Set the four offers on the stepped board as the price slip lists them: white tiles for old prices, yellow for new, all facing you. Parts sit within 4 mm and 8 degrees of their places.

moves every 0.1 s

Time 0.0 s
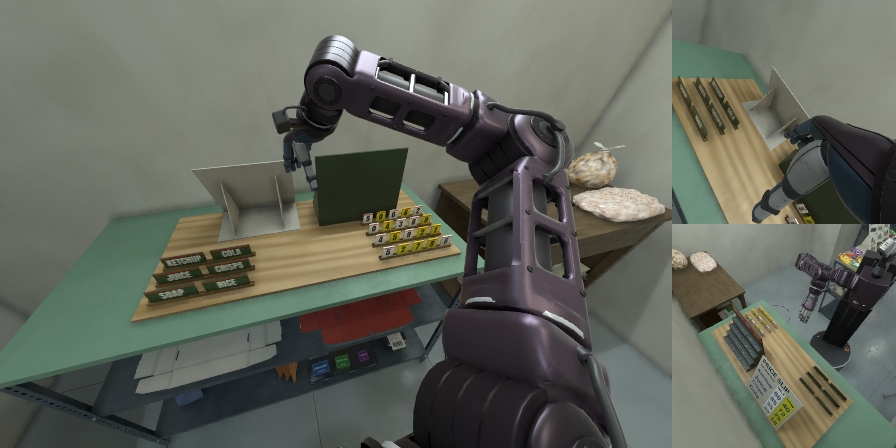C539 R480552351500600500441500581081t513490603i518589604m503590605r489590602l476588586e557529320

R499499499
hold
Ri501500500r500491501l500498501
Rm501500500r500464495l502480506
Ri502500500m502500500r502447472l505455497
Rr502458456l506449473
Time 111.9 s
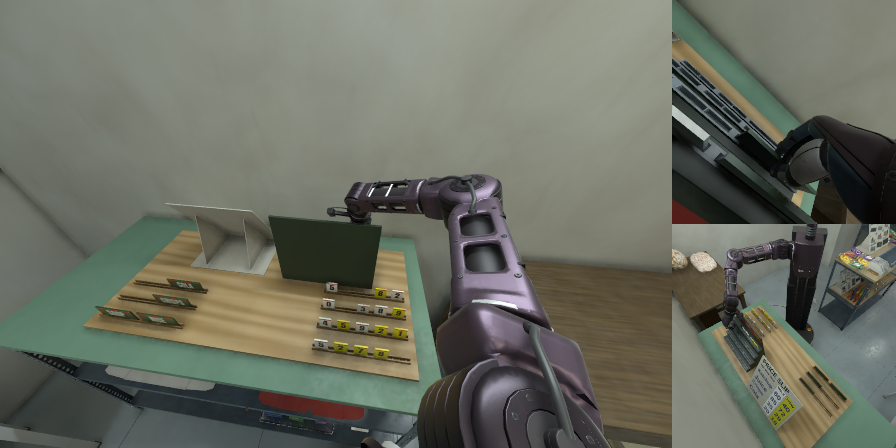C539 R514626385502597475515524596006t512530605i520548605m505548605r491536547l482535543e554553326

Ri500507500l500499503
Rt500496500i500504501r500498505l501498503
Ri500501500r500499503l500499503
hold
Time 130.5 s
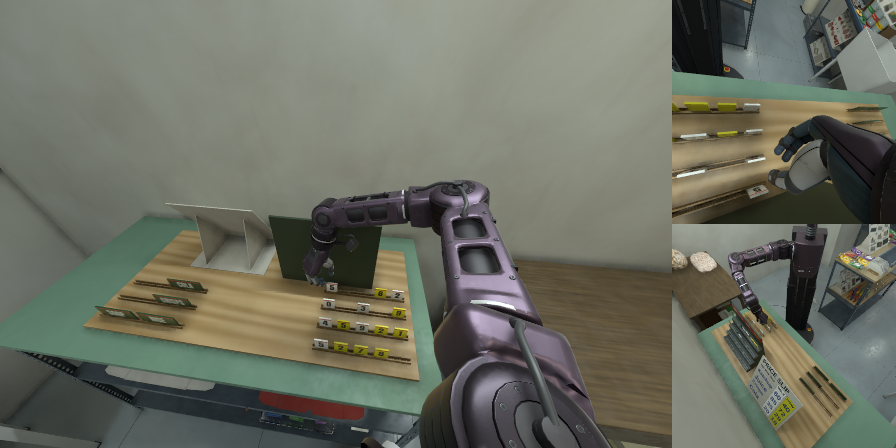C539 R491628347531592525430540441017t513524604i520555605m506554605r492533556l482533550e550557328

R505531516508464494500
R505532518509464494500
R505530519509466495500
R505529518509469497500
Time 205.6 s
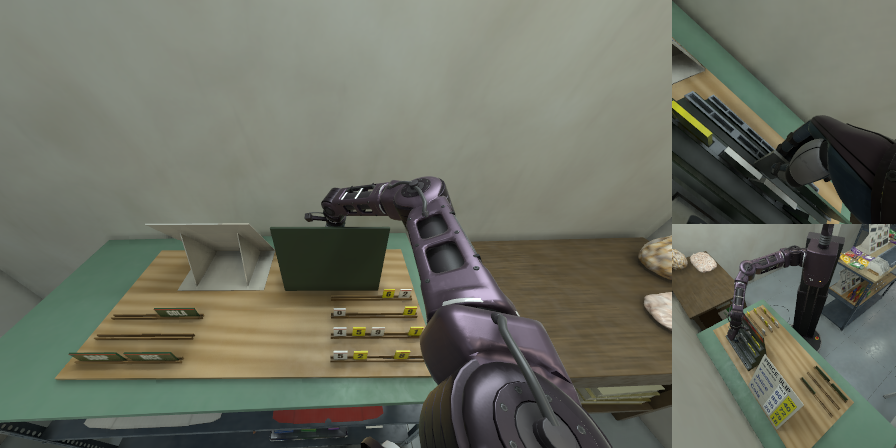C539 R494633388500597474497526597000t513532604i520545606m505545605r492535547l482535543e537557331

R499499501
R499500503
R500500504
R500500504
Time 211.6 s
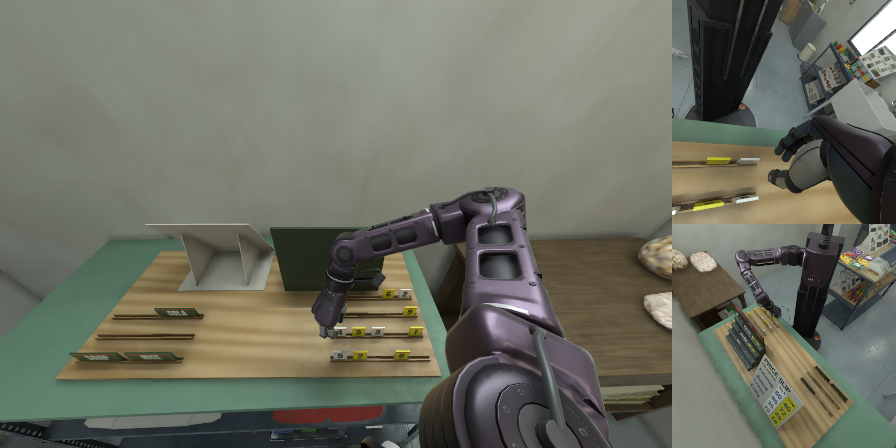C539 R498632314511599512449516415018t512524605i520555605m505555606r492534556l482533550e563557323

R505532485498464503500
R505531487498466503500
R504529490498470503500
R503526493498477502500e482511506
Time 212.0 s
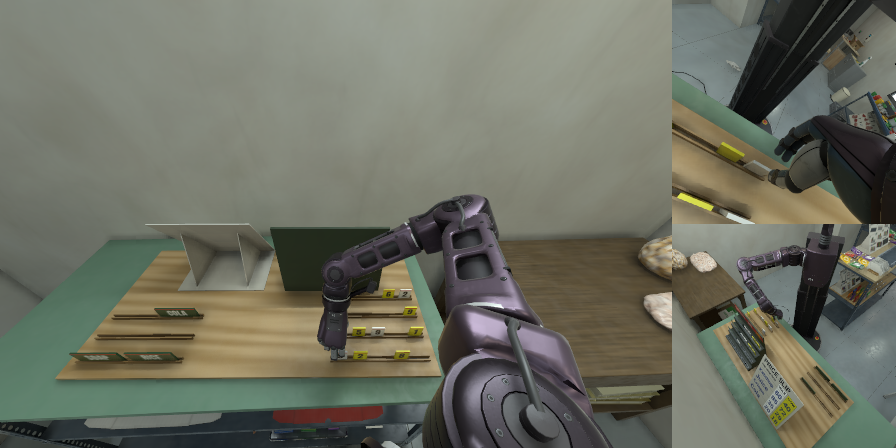C539 R500644309502599511490512401018t512524605i520555605m505555606r492534556l482533550e555563326

R502523495499484501500e484508505
R500516497499492501500
hold
R500501499500499500500
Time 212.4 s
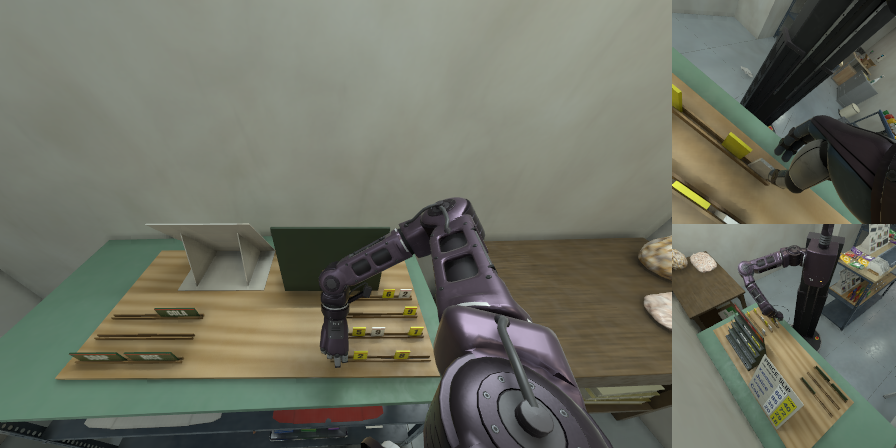C539 R500650308500599510500510401018t512524605i520555605m505555606r492534556l482533550e551565327

hold
hold
R499507500
R499515500
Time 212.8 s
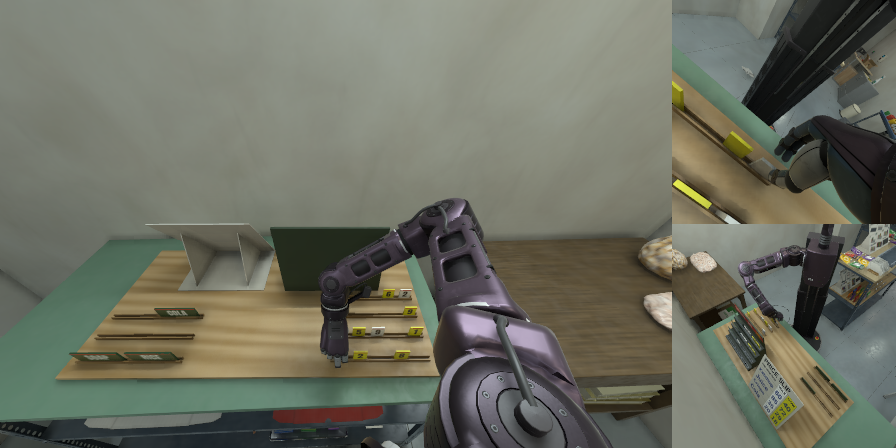C539 R500651309500599510501510401018t512524605i520555605m505555606r492534556l482533550e550566328

R499519500
R499516500
R500510499
R500504499
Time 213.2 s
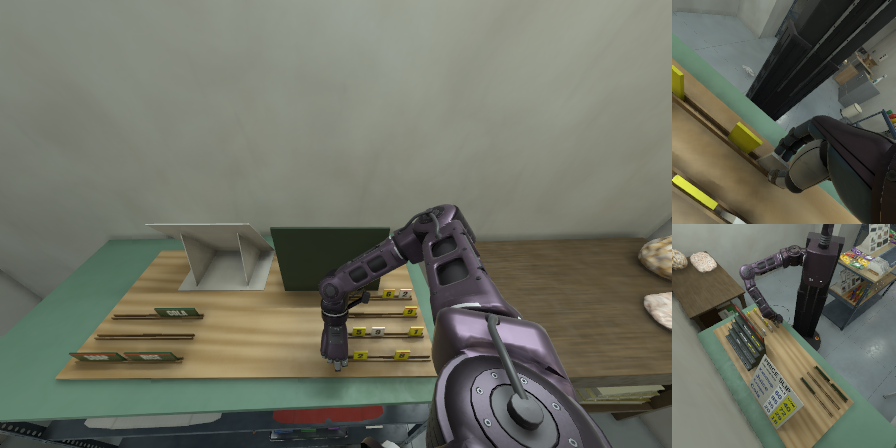C539 R500657309500599510501510401018t512524605i520555605m505555606r492534556l482533550e548569328

hold
Rt500506500i500495500m500494500
hold
Rt500506500i500494500m500494500
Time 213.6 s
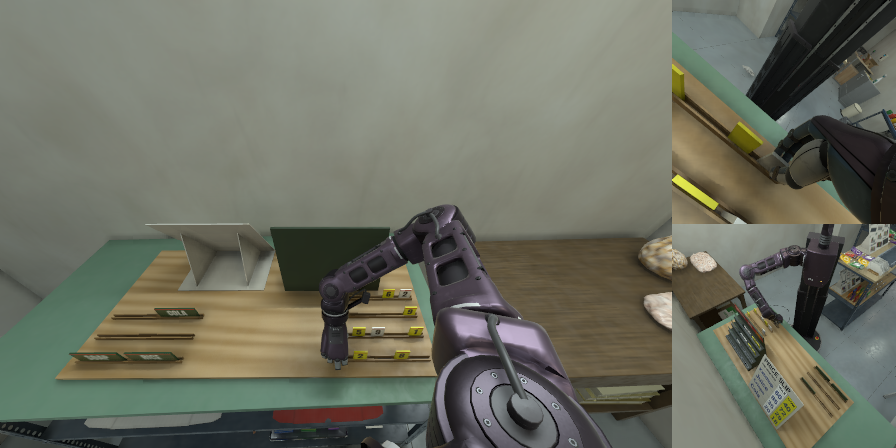C539 R500657309500599510501510401010t512528605i520551606m505550606r492534556l482533550e548569328

Rt500506500i500494500m500494500
Rt500506500i500494500m500494500
Rt500506500i500494500m500494500
Rt501505498i499498499m500498498
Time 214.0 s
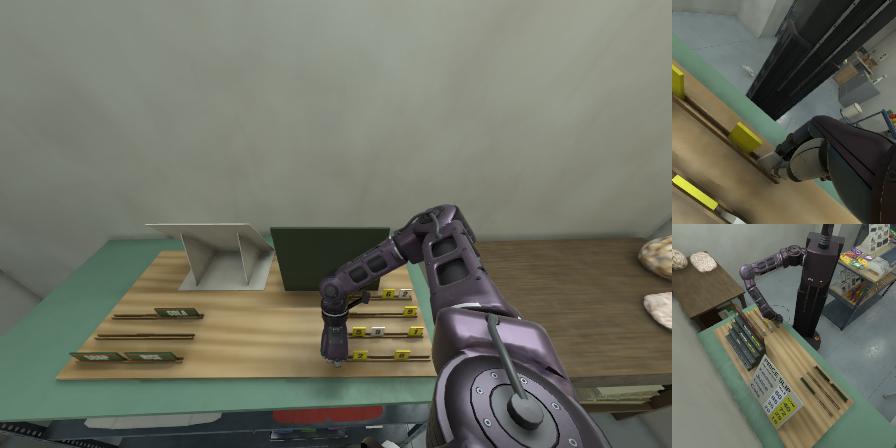C539 R500657309500599510501510401001t512531606i521545606m506545607r492534556l482533550e548569328

Rt501511496i499497498m499497497r500500498l500500498
R499499499t501512494i499496497m499496496l501500498
R499493499i499498498r500500497
R499484499t502511496i499497497m500496498l501500498
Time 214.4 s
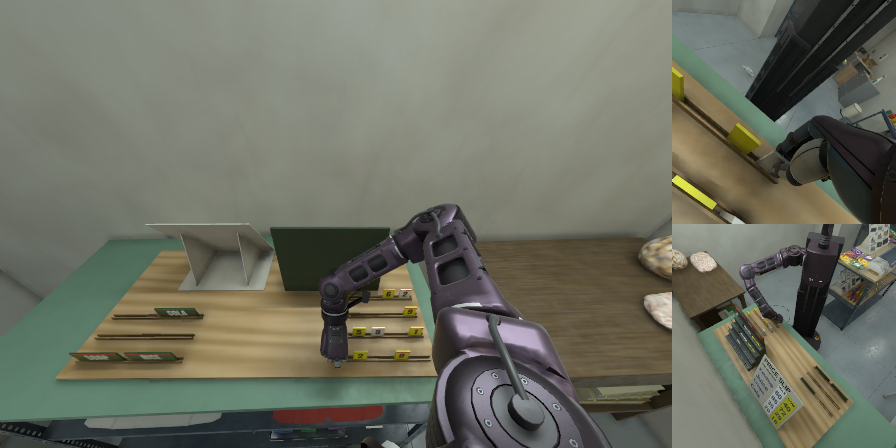C539 R500655309500599510501510401000t512533604i520546606m505546605r492534553l483533548e548569328

R500475499t501510497i499496498r500500498
R500469499
R500471499t501509497i499495498r500500498l500500498
R499477499
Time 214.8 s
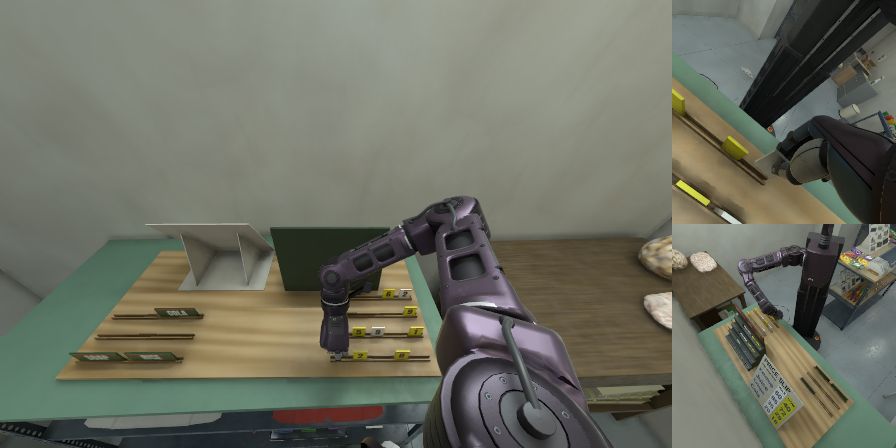C539 R500644309500599511501511401000t512534604i520546605m505546605r492534551l483533546e552564327

R499488499
Rm499495498r500500498l500501498e501496500
hold
hold
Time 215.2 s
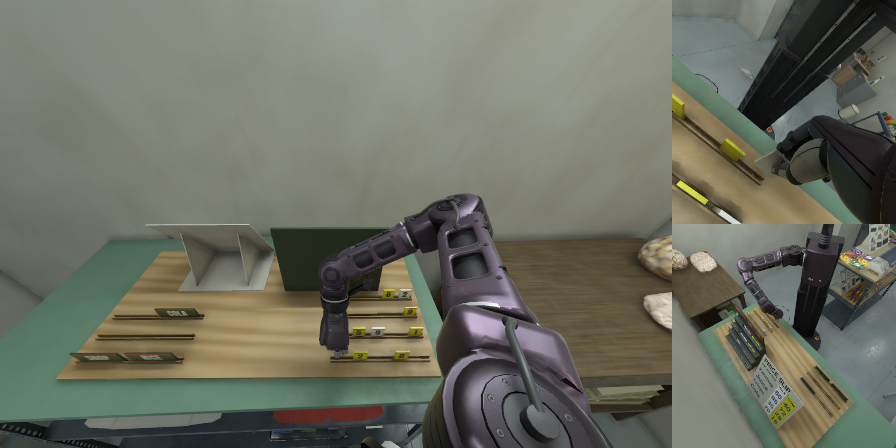C539 R500643309500599510501510401000t512534604i520546605m505546605r492534549l482534544e553563327

Rr500501499l500501499
R500499499
R500498499500501500500
R498492501501504500500r499501499
R497485504502509499500
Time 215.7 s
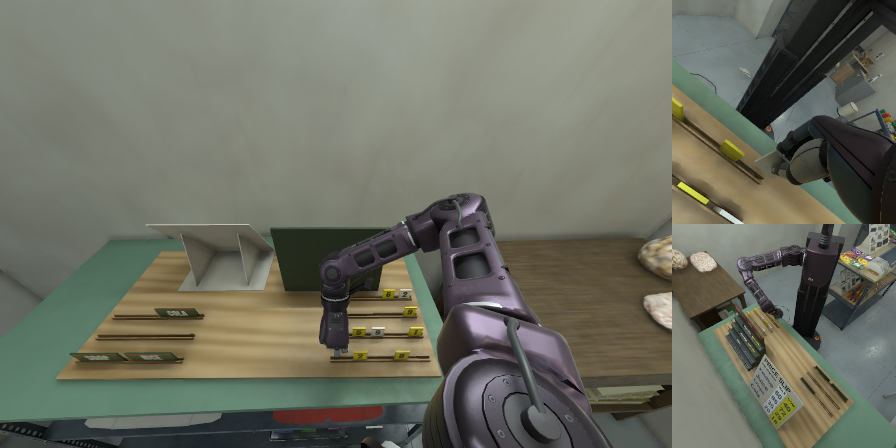C539 R500642309500599511499511401000t512534604i520546605m505546605r492535548l482535543e554562327

R495480509502517498500
R494478513503525497500
R492476517504531497500
R491474520504535496500e514487495
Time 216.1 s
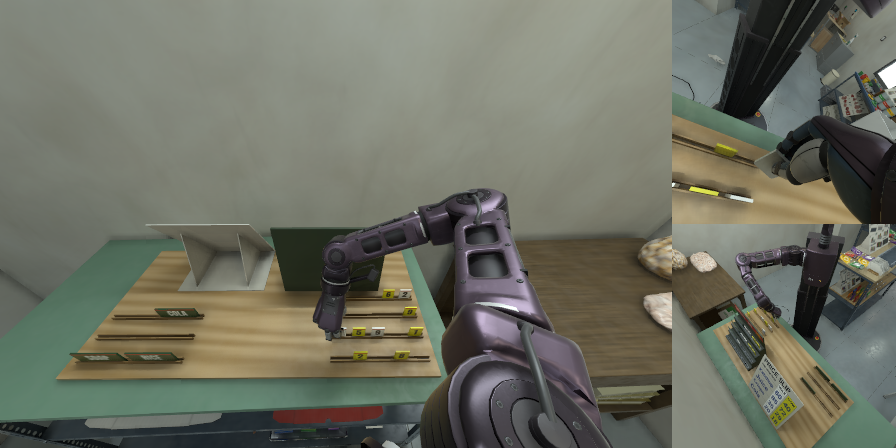C539 R498632315508599514465516408000t512534604i520546605m505546605r491535547l482535543e558559325

R491474521503536496500e511487494
R491473522502537496500e509488495
R491471523502537496500e509489495
R491470524502537496500e509488495
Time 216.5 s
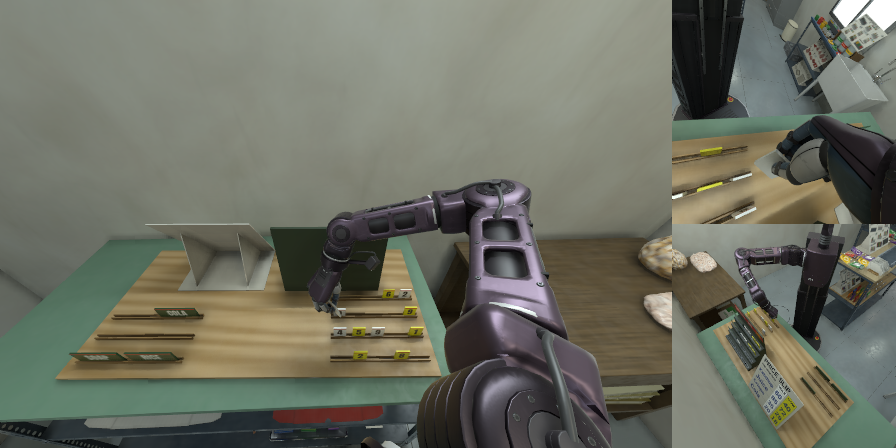C539 R495623323519598510430521432000t512534604i520546605m505546605r491535547l482535543e562553323

R492467525502537497500e508488495
R492464526501537497500
R492459528501538498500
R492457529501537498500
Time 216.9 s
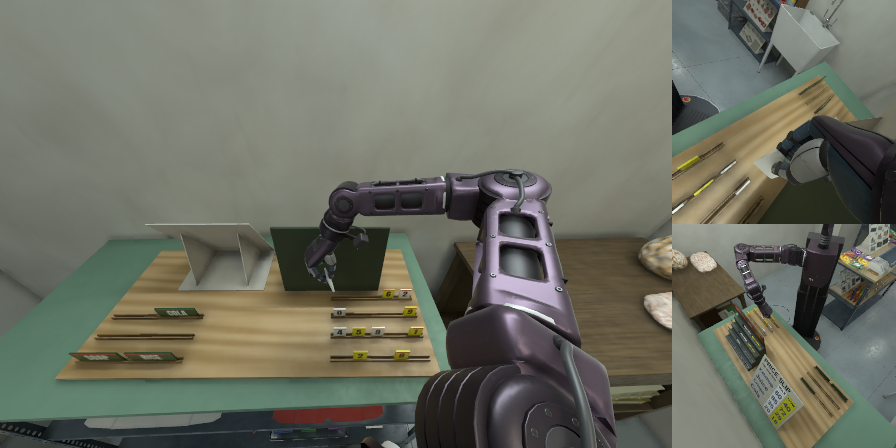C539 R492606335526597499405525481000t512534604i520546605m505546605r491535547l482535543e564548322

R492455532502537499500
R491455535502537499500
R489457538502537498500e486478503
R486460542502537498500e478476506
